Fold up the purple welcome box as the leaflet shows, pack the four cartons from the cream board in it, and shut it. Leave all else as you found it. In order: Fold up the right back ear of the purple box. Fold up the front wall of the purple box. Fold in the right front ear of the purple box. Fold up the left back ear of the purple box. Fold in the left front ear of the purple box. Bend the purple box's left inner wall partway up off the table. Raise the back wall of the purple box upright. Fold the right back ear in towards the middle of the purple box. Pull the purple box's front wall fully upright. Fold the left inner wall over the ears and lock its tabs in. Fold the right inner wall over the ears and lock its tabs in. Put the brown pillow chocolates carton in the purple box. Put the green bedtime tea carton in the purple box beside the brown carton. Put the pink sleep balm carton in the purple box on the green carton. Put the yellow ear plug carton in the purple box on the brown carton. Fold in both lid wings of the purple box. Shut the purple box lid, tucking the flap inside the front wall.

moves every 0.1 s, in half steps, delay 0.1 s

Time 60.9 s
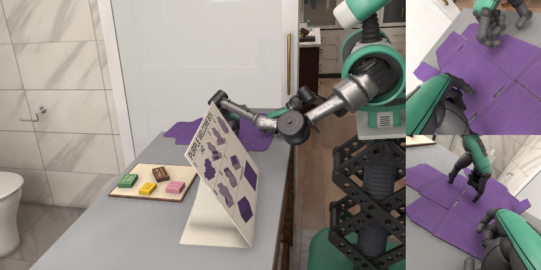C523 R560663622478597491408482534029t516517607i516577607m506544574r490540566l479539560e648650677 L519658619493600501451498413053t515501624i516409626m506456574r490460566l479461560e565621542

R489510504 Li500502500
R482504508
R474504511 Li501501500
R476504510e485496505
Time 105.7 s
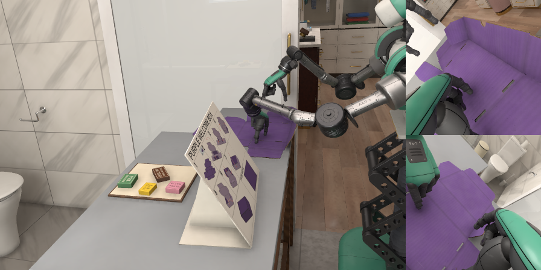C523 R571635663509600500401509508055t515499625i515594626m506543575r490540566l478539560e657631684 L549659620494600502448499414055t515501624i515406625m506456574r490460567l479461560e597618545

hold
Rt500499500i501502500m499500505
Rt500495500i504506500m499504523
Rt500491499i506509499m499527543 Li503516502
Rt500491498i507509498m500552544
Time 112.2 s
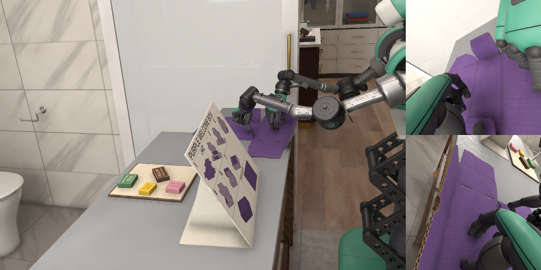C523 R574659648506599510437511423040t515519624i523573625m506576625r490540566l479539560e660635682 L536659643498600508518508402030t516485607i516423607m506456575r490460566l479461560e598616557

Ri503522501 L492496496t499500499
Rm499502503 L489468485
Rm499501502 L485456473
L483462466
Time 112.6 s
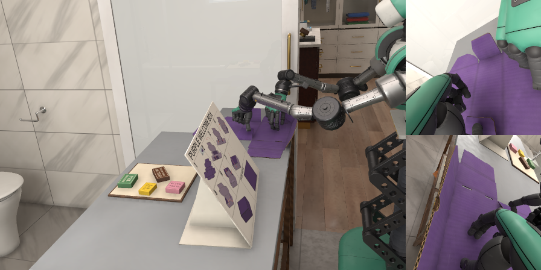C523 R574659648506599509437511423041t515519624i523574626m506575626r490540566l479539560e660635682 L535653639498600508518509402029t516484607i516423607m506456575r490460566l479461560e597615554

L481472460t500500499
Ri503522500 L480482458t501500500
L481492462
L481496466
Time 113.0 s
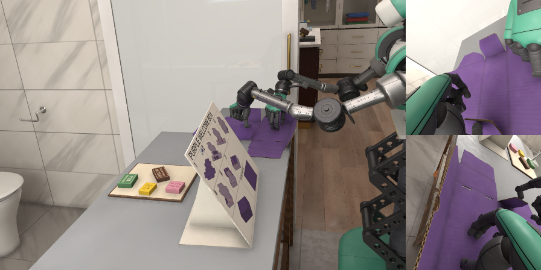C523 R574659648506599509437511423041t515519624i523574626m506575626r490540566l479539560e660635682 L532649630498600509518509402029t516484607i516423607m506456575r490460566l479461560e596615548

Rm499500501 L482490470
L486476475
L489452485
L492440496
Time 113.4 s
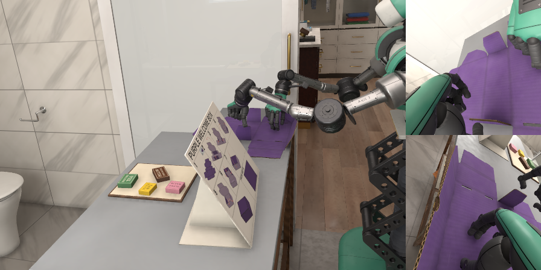C523 R574659648506599509437511423040t515519624i524574626m506575626r490540566l479539560e660635682 L530640625498600509518509402029t516484607i516423607m506456575r490460566l479461560e594613545

Ri504523500 L494460502
Ri504523499 L494490502
Rm499500500 L494504502
hold
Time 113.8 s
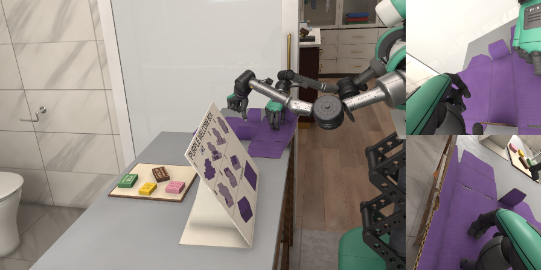C523 R574659648506599509437511423041t515519624i524574625m506575625r490540566l479539560e660635682 L530637625498600509518509402029t516484607i516423607m506456575r490460566l479461560e593611545

Ri503523500
Rm500500501
L492506502
L490508503
L490508503
Rm500499502 L492506502
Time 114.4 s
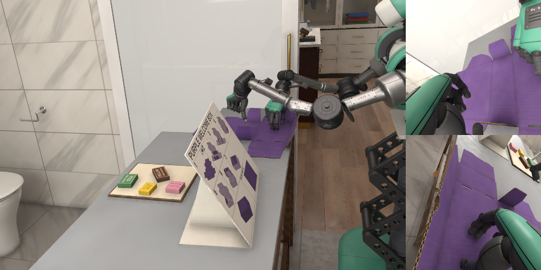C523 R574660648506599509437511423041t515519624i524574624m506575625r490540566l479539560e660635682 L529637626498600509518509402029t516484607i516423607m506456575r490460566l479461560e593611546

hold
Ri502522501
L498504501500498500500t499502502i499498502
Ri502521501 L525500488504494501500t499507509i499492510
L560494472509490501500t499510515i499490517e523550415
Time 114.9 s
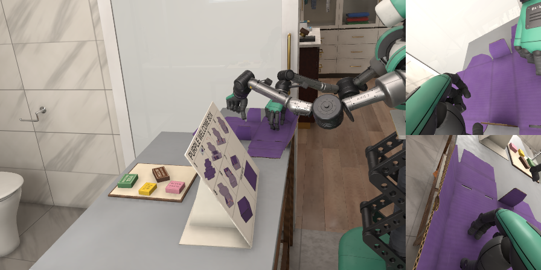C523 R574659648506599509437511423040t515519624i524574625m506575625r490540566l479539560e660635682 L531637625497600510520510403033t516486610i515420611m506456575r490460566l479461560e594613542

L582490461513488502500t500513514i500489514e534554397
Ri501521501 L588492461513488502500t499510508
Rm501499501 L588496461511488501500t500506503i500495502
L589500463506488500500t502502501
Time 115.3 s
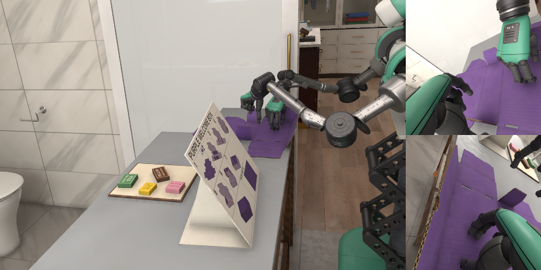C523 R574659648506599509437511423040t515519624i524574625m506574625r490540566l479539560e660635682 L547634617493598517528518406052t515499624i515408625m506456575r490460566l479461560e602623522

Ri501521501 L587508463501488497500t502501500
L587514463499488496500t499501500
Rm500500501 L584520462496486495500
L582524463496486495500
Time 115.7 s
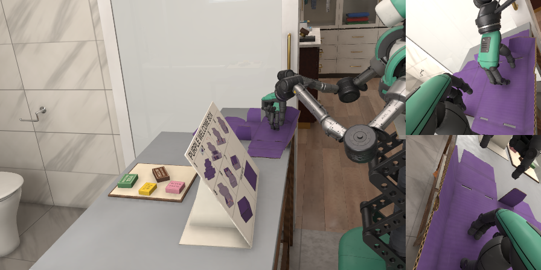C523 R574659648506599509437511423040t515519624i524574625m506574625r490540566l479539560e659635682 L566636609491598518536520409054t516501624i515406625m506456575r490460566l479461560e612626507

Rm500501501 L556544473503490497500
L521566487511496503500
L485572499520498508500
L461562504525500511500
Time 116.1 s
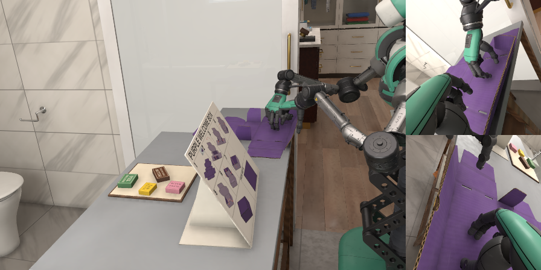C523 R574659648506599509437511423040t515519624i524574625m506574626r490540566l479539560e660635682 L575647604488596524542527413055t515501624i515406625m506456575r490460566l479461560e623629497

L451532510517500507500
L449500517507498502500
L449484525499494498500
L451486531494488494500
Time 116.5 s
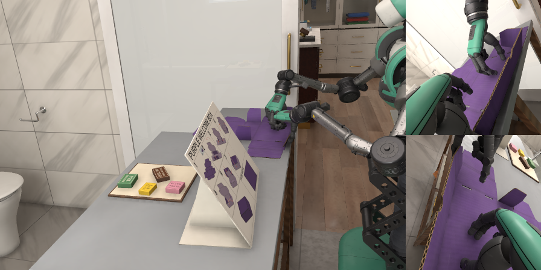C523 R574659648506599509437511423040t515519624i524574625m506574626r490540566l479539560e660635682 L567649607485594531541535416055t515501624i515406625m506456575r490460566l479461560e622631500

Rm501502501 L454488538488482489500
Rm501502500 L458490545483476487500t500497501
L470496550480472485500
L479502551480472483500t500496501
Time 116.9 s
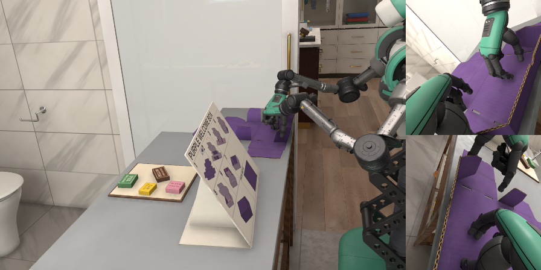C523 R574659648506599509437511423040t515519624i524574625m507574625r490540566l479539560e659635682 L559647615489597521555523420057t515503624i515406625m506456575r490460566l479461560e613633516

L491508549480472483500
L503514547480470485500t501496500
L514522542480470485500
Rm500501501 L522528535480472485500
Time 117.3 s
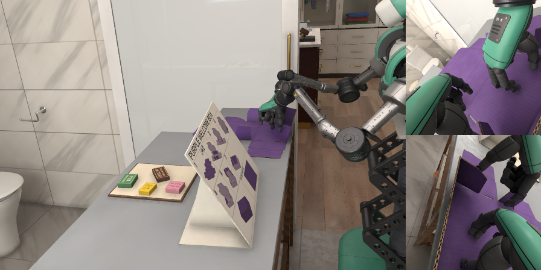C523 R574659648507599509437511423040t515519624i524574625m507575625r490540566l479539560e659635682 L560649624498600505573505432054t514500625i515406625m506456575r490460566l479461560e607633533

Rm499501501 L529530524485478486500
L530530513488484489500t502500500
Ri502520501 L509516503494490494500
L485498499t502501500
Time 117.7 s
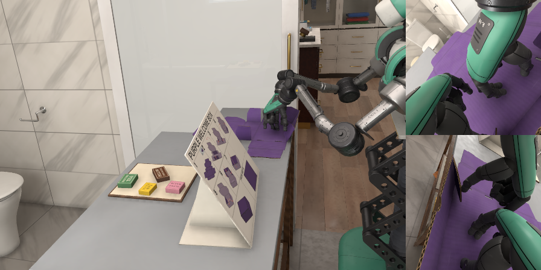C523 R574659648507599509437511423040t515519624i523574625m506574625r490540566l479539560e659635682 L567654628507600495582492444052t515498624i515406625m506456575r490460566l479461560e608634540

L465482490t502502500
L459474484t501503500
L459460478
L465446476t500502500
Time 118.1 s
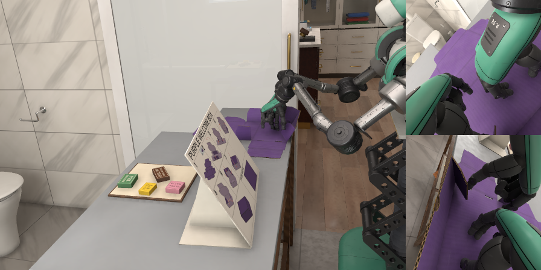C523 R574659648507599509437511423040t515519624i524574625m506574625r490540566l479539560e659635682 L561649625507600495582492444054t516500625i515406625m506456575r490460566l479461560e605630539

L472432478t499501500
Rm500502500 L477426480t499500500
L483446487
Ri503521501
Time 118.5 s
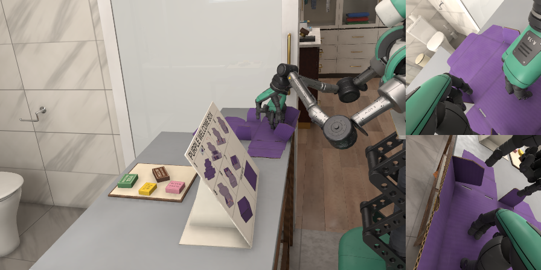C523 R574659648507599509437511423040t515519624i524574625m506575625r490540566l479539560e659635682 L556634620507600496582492444055t515501624i515406625m506456575r490460566l479461560e601625540

hold
L494504502
Rm500499500
hold
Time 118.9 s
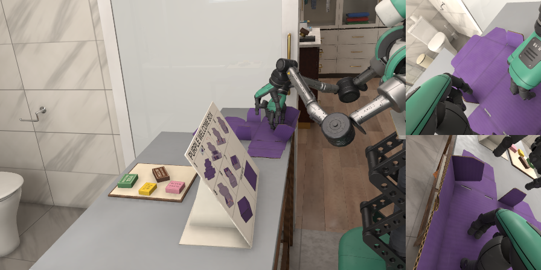C523 R574659648507599509437511423041t515519624i524574626m506575625r490540566l479539560e659635682 L556633620507600496582492444055t515501624i515406625m506456575r490460566l479461560e601625540

Ri502521500 L494504500t500499500i500501500
L489508487500512500500t500495499i500507496
L486512469503528501500t500491494i500511489
L484514457504536501500t500488486i501512484e508504441
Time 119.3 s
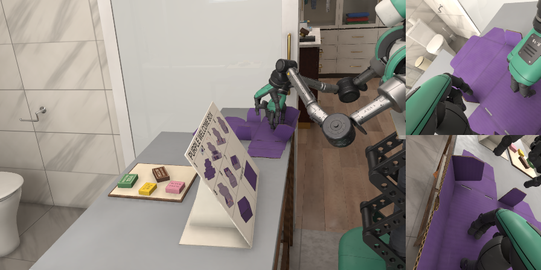C523 R574659648507599509437511423041t515519624i524574625m506575625r490540566l479539560e659635682 L555634616505600496574493434042t515493622i515416618m506456575r490460566l479461560e601625536

L483514455506538500500t501489484i501509486
L483514455506538500500t500496491i501503493
Ri501521501 L484516457506538500500t500498496i499500500
L482518457504536501500t500494499i500504500m500500498r500500499l500500499
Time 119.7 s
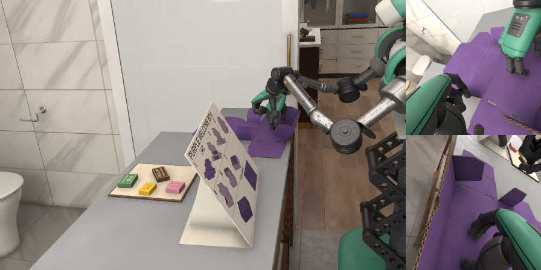C523 R574659648507599509437511423040t515519624i524574625m506574625r490540566l479539560e660635682 L552636606503600499553498415032t516486609i516421609m506456575r490460566l479461560e603626525

L481520456504536501500t500498497i500501499m500500499r500500501l501500500
Ri502520501 L479524456507538502500t500496500i501505497m500500499r500500499l500500499
L479528456507538502500t500501499i500499499m500500501r500500501l500500501
L478534459504538501500t500501499
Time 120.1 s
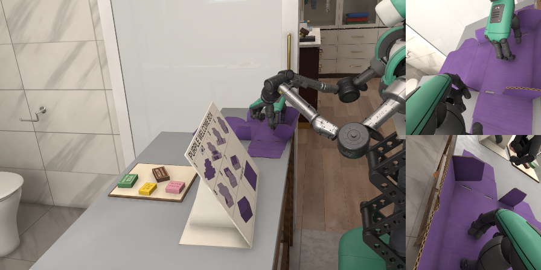C523 R574659648507599509437511423040t515519624i524574625m506574625r490540566l479539560e660635682 L550640598501600503532502405026t516482608i516425607m506456573r490460565l478461559e606626517

L476538459504538501500
L474544460504538501500
L474550460504538501500
L472554461504538501500
